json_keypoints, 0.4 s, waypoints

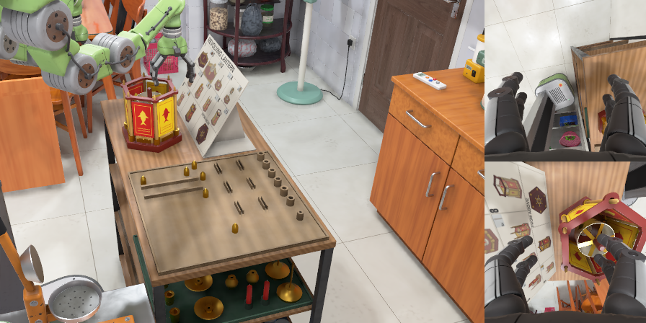R 556 76 226, -2 0 -100, -96 26 2, 100, tips 19 -58 146, 18 58 147, -18 57 146, -18 -57 146. L 373 468 168, 0 0 -100, 89 -46 0, 126, tips 18 74 147, 18 -74 147, -18 -74 147, -18 74 147. Base. Camera -231 -1422 1028, 49 67 -56, 82 -56 4
{"right": {"points": [558.5, 77.0, 345.6, 614.0, 60.6, 224.6, 498.4, 92.3, 226.7], "thumb": [18.5, -58.0, 146.2], "index": [18.4, 57.9, 146.6], "middle": [-18.4, 57.4, 146.4], "ring": [-18.4, -57.1, 146.4]}, "left": {"points": [373.8, 468.6, 288.4, 438.3, 434.5, 168.4, 308.5, 501.6, 168.5], "thumb": [18.4, 74.0, 146.6], "index": [18.4, -74.1, 146.5], "middle": [-18.4, -74.1, 146.5], "ring": [-18.4, 74.1, 146.5]}, "base": [0.0, 0.0, 0.000]}

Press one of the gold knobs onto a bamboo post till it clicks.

{"right": {"points": [547.9, 29.4, 348.9, 590.8, 16.0, 228.2, 501.0, 42.3, 229.7], "thumb": [18.5, -47.4, 146.4], "index": [18.4, 39.4, 146.8], "middle": [-18.4, 38.2, 146.6], "ring": [-18.4, -37.6, 146.5]}, "left": {"points": [373.5, 468.1, 288.7, 438.0, 434.2, 168.6, 308.2, 501.2, 168.9]}, "base": [0.1, 0.0, 0.000]}
